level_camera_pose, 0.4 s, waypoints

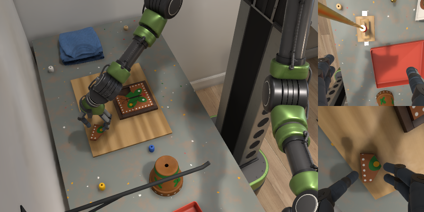R -237 1106 809, 1 100 0, 100 -1 -9, 45, tips 0 -31 146, 12 31 147, -12 31 147. L 243 905 268, -2 100 0, -98 -2 -22, 126, tips 0 75 145, 12 -74 147, -12 -74 147. Base. Camera 1164, 0 77 63, 100 0 0
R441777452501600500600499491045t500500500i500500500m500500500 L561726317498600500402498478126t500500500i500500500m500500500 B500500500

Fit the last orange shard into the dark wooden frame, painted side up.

R441782452500600499600500491029t500512498i500491499m500490499
